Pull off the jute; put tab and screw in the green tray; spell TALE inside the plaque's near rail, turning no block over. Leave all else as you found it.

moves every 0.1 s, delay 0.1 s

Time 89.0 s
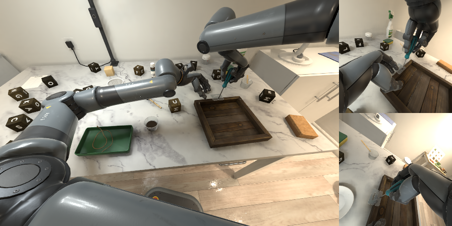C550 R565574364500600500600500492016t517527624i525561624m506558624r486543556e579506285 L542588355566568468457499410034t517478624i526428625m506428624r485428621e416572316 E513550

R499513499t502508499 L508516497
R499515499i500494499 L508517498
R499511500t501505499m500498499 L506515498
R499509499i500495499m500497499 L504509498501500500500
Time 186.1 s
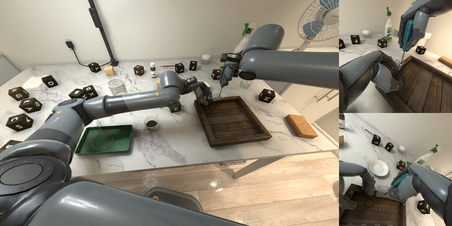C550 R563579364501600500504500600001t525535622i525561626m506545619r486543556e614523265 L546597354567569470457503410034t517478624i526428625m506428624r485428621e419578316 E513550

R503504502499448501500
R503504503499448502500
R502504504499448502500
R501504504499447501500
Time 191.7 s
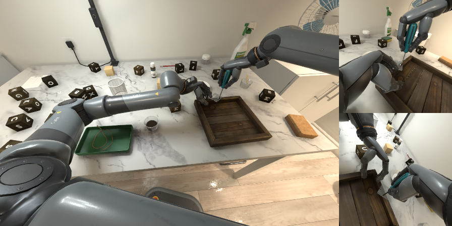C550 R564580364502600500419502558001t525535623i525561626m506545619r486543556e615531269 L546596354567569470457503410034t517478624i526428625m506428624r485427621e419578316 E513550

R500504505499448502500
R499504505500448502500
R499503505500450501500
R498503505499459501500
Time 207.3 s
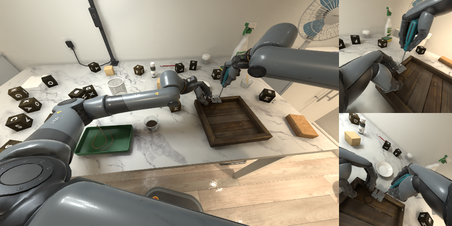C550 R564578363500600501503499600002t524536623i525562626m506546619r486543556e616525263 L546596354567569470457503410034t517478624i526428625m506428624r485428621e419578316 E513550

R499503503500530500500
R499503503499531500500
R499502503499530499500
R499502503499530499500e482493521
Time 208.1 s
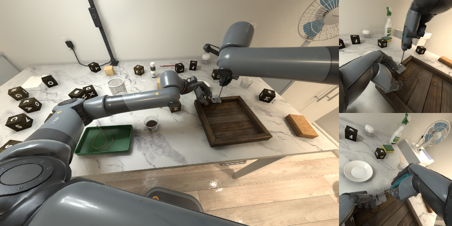C550 R563578364500600500580500560002t524536623i525562626m506546620r486543556e603523279 L546596354567569470457503410034t517478624i526428625m506428624r485428621e419578316 E513550

R500502504500530499500e477499520
R501501503500530500500e476497518
R501501503500530500500e474494516
R501501503500528499500t498511496i498485495e471489514
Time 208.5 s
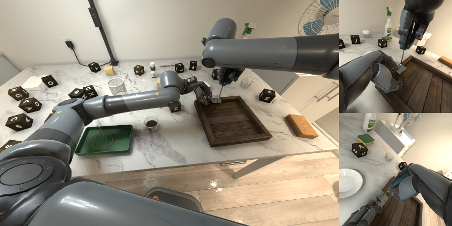C550 R563578365500600501598500519002t524536623i525562626m506546620r486543556e593521287 L546596354567568470457503410034t517478624i526428625m506428624r485428621e419578316 E513550

R501501503500523499500t498510497i499486496m500502501e474488510
R502501503500517500500t497509497e480490506
R502501502500509500500
hold
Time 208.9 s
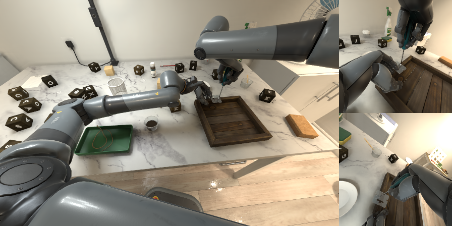C550 R563578365501600501600499492002t524536623i525562626m506546619r486543556e584517290 L547596353567568470457503410034t517478624i526428625m506428624r485428621e419578316 E513550

Rt498509497
hold
R500501501499499500500
R500503500499494501500
R500504500499487501500
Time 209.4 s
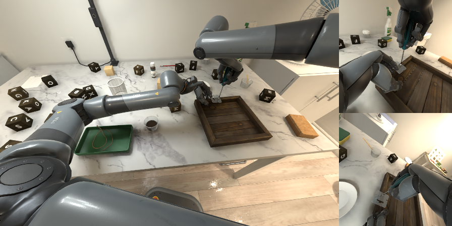C550 R563578365500600500600500496002t524536623i525562626m506546619r486543556e585517289 L547596353567568470457503410034t517478624i526428625m506428624r485428621e419578315 E513550

R501505499499478501500t498510497 Lr500496502
R501505499499473501500t498512496i498485495m500501501
R500504499499470501500t498514495i498484494m500499500
R500505499499470500500t498515495
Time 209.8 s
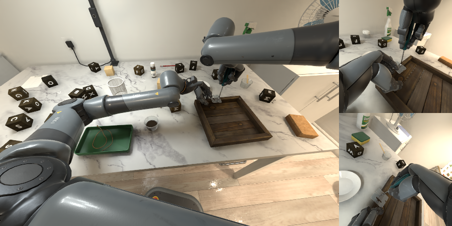C550 R563578364500600500594500533002t524536623i525562626m506545619r486543556e594516284 L546596354567568470457503410034t517478624i526428625m506428624r485428621e419578316 E513550

R501505499499470500500t498515494
R501504499499470501500
R501504499499469501500
R501504499499469501500 Lr500496501
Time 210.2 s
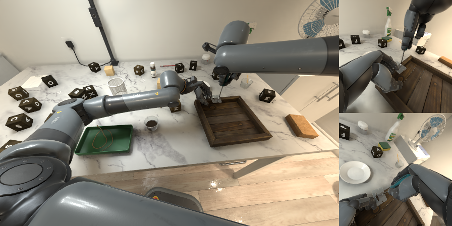C550 R563578364500600500571500571001t525536622i525562626m506545619r486543556e603517276 L546596354567568470457503410034t517478624i526428625m506428624r485428621e419578316 E513550

R502504499499470501500
R502504499499470501500
R502504499499469501500
R502505499499469501500
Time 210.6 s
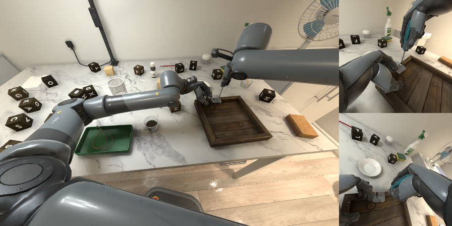C550 R564578363500600500533500594001t525536622i525562626m506545619r486543556e611520267 L546596354567568470457503410034t517478624i526428625m506428624r485428621e419578316 E513550

R502504500499470501500
R502504500499470501500
R503505500499469501500
R503504500499470501500
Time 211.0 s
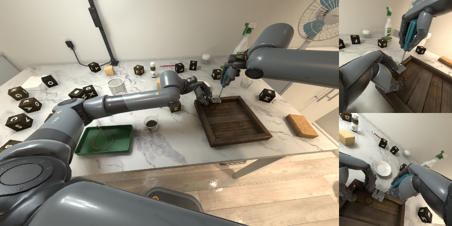C550 R564578363500600500488500599001t525536622i525562626m506545619r486543556e616523262 L546596353567568470457503410034t517478624i526428625m506428624r485428621e419578316 E513550

R503504501499470501500
R503504501499470501500
R503505501499469501500
R503505501499469500500
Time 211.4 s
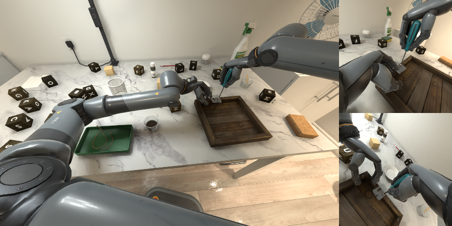C550 R565578363500600501446500584001t525536622i525562626m506545619r486543556e617526262 L546596354567568470457503410034t517478624i526428625m506428624r485427621e419578316 E513550

R503504501498470500500
R502504502498470500500
R502505503499469501500
R503504502499469501500
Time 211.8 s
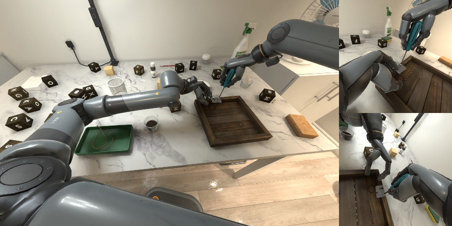C550 R566578363500600500415500552001t525536622i525562626m506545619r486543556e615531268 L546596353567568470457503410034t517478624i526428625m506428624r485427621e419578316 E513550

R503504502499469500500
R502504503499470500500
R501504503499470500500
R501504503499470500500
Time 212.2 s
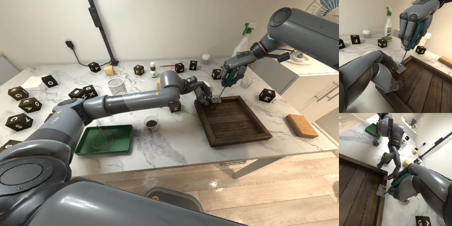C550 R567578363499600500401499510001t525536622i525562626m506545619r486543556e609537279 L546596353567568470457503410034t517478624i526428625m506428624r485427621e419578316 E513550

R501504504499469499500
R501504504499470499500
R501504503499476500500 Lr500497502
R501504502499483500500
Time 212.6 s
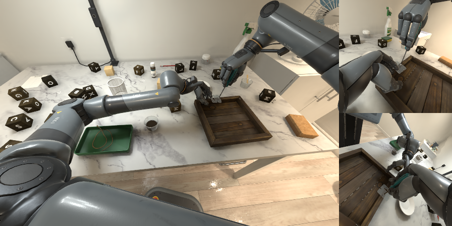C550 R567578364499600500405499469001t525536622i525562626m506545619r486543556e598539289 L547596353567568470457503410034t517478624i526428625m506428624r485428621e419578316 E513550

R500503502499490499500
hold
hold
R501504501500500500500 Lr500496501
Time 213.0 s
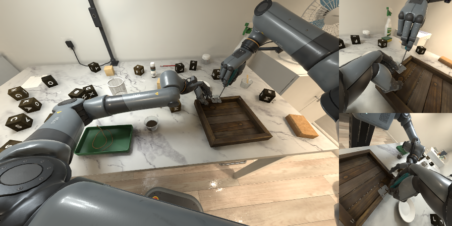C550 R567578364500600499408500461001t525536622i525562626m506545619r486543556e595539292 L546596354567568470457503410034t517478624i526428625m506428624r485428621e419578316 E513550

hold
hold
R501501502500507500500
R502500502500514500500
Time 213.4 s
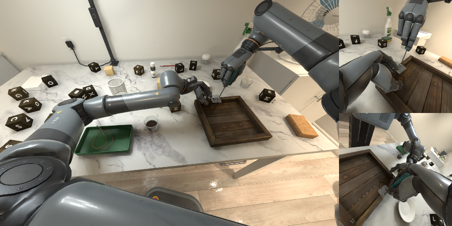C550 R567578364500600500406500465001t525536622i525562626m506545619r486543556e597539290 L547596353567568470457503410034t517478624i526428625m506428624r485428621e419578316 E513550

R503501500500521500500t497512496i498485495m500502501
R502501500500527500500t497510497i499486495m500503501
R501501499500530500500t497512496m500502501e527494474
R500501499500530500500t498514495i498484494m500501500
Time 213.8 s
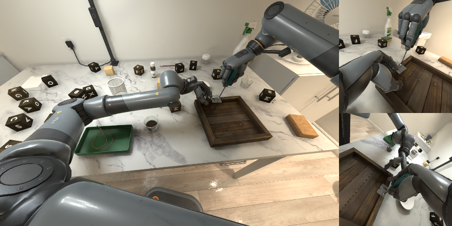C550 R567578364500600500400500496002t524536623i525562626m506546619r486543556e604539284 L546596353567568470457503410034t517478624i526428625m506428624r485428621e419578316 E513550

R499501499500530500500m500499500
R500502500500530500500
R500502500500530500500t498514495m500500501
R499502500500530500500e512487477
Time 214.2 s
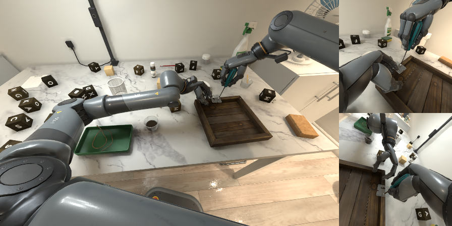C550 R566578363500600500411500545002t524536622i525562626m506545619r486543556e615535271 L546596353567568470457503410034t517478624i526428625m506428624r485428621e419578316 E513550

R499502500500530500500
R499502500500530499500
R499502500500530499500
R499502500500530500500
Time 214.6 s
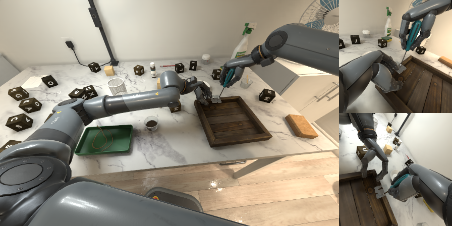C550 R566578363500600500439500579001t524536622i525562626m506545619r486543556e618530263 L546596353567568470457503410034t517478624i526428625m506428624r485428621e419578316 E513550

R499502501500530500500
R499502501500530499500
R499502501500530499500e497493501
R499502502500530499500
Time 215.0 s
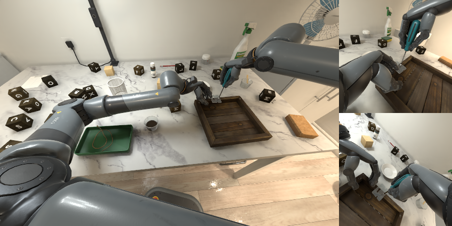C550 R565578362500600500480500598001t524536622i525562626m506545619r486543556e618527261 L546596353567568470457503410034t517478624i526428625m506428624r485428621e419578316 E513550

R498502502499530499500
R498502502499530499500
R499502503500530499500
R499502503500530500500e487494517
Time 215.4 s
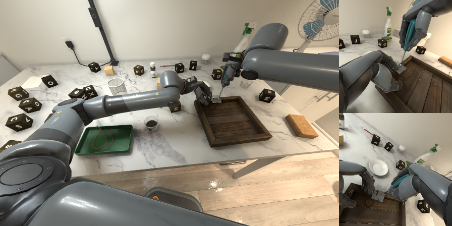C550 R564578363500600500525500597001t524536622i525562626m506545619r486543556e615526266 L546596353567568470457503410034t517478624i526428625m506428624r485428621e419578316 E513550

R499502503500529500500
R499502503499529499500
R499502503499530499500
R499501503500530499500
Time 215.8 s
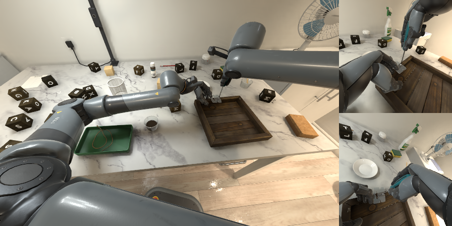C550 R563578363500600500565500576001t524536622i525562626m506545619r486543556e608524275 L546596353567568470457503410034t517478624i526428625m506428624r485428621e419578316 E513550

R500501503500530500500e479496521
R500501503500529500500
R500501503499529499500t498512496i498486495m500501500
R500501504499529499500t498514495i498485495 Lr500496502
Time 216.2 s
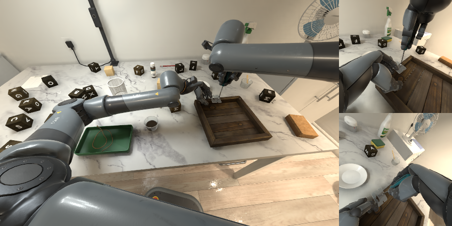C550 R563578364500600500589500545001t524536622i525562626m506545619r486543556e601524281 L546596353567568470457503410034t517478624i526428625m506428624r485428621e419578316 E513550

R501501504500530500500t498515495i498484495m500500499e474495517
R501501503500529500500e471485512
R502500502500523499500t498514495e474485509
R502500502500516499500e481490506
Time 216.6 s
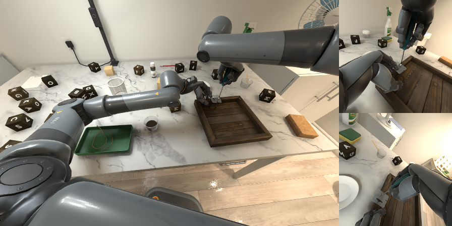C550 R563578365500600500600500500001t524536622i525562626m506546619r486543556e588520289 L547596353567568470457503410034t517478624i526428625m506428624r485428621e419578316 E513550

R502501502500509500500 Lr500495501
Rt498511496i498485495m500500501
Rt498509497i498486495m500501501
Rt497508497
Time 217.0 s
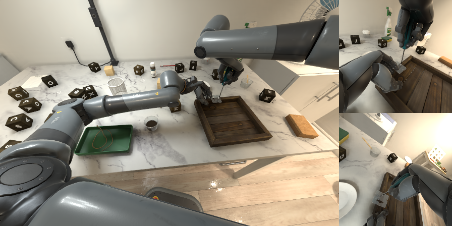C550 R564578365500600500600500492002t524536623i525562626m506545619r486543556e585519290 L546596353567568470457503410034t517478624i526428625m506428624r485428621e419578316 E513550

Rm500502501
R500502501
R499503501499499500500
R499504501499493500500
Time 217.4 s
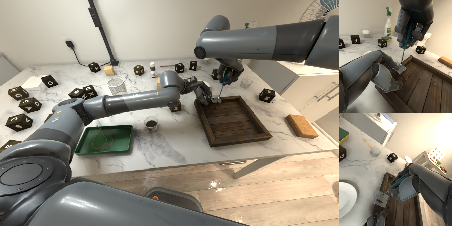C550 R563578365500600500600500492002t524535622i525562626m506545619r486543556e585519290 L546596353567568470457503410034t517478624i526428625m506428624r485428621e419578316 E513550

R499505501499486500500
R500505500499478500500t498511497m500502501
R500505500499473501500t498513495i498486495m500501500 Lr500496502
R500504499499471501500t498515495i498485495
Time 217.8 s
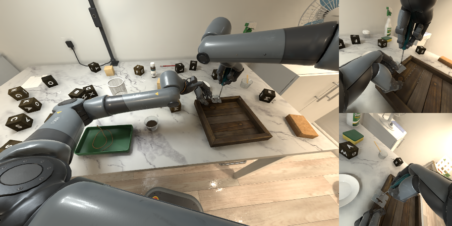C550 R563578365501600500599499517002t524536622i525562626m506545619r486543556e589518288 L547596353567568470457503410034t517478624i526428625m506428624r485427621e419578316 E513550

R501504499499470501500
R501504499499469501500m500499500
R501504498499469501500i498484494
R501505498499470501500
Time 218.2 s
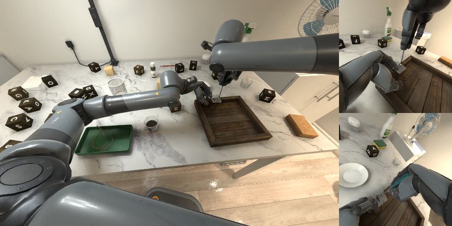C550 R563578364501600500578500563001t525536622i525562626m506546619r486543556e601518278 L546596353567568470457503410034t517478624i526428625m506428624r485428621e419578316 E513550

R502504499499470501500
R502504500499470501500
R502504499499469501500
R502505499499469501500
